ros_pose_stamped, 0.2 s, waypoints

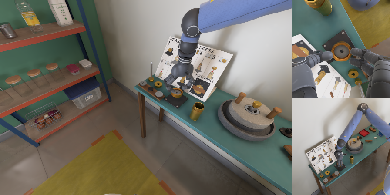R 716 -35 96, 1 0 -100, -36 93 0, 46, tips 0 -34 159, 15 34 161, -15 34 160. Camera 151 12 569, 68 18 -71, 24 -97 -1
pose: {position: {x: 0.7161, y: -0.0349, z: 0.0959}, orientation: {x: -0.181, y: 0.983, z: 0.000, w: 0.006}}
gripper: {position: 0.0459}
thumb: {thumb_x: 0.0000, thumb_y: -0.0344, thumb_z: 0.1589}
index: {index_x: 0.0152, index_y: 0.0340, index_z: 0.1607}
middle: {middle_x: -0.0152, middle_y: 0.0340, middle_z: 0.1604}

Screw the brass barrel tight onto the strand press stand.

pose: {position: {x: 0.7159, y: -0.0353, z: 0.1175}, orientation: {x: -0.181, y: 0.983, z: -0.001, w: 0.006}}
gripper: {position: 0.0452}
thumb: {thumb_x: 0.0000, thumb_y: -0.0341, thumb_z: 0.1591}
index: {index_x: 0.0152, index_y: 0.0328, index_z: 0.1605}
middle: {middle_x: -0.0152, middle_y: 0.0340, middle_z: 0.1602}
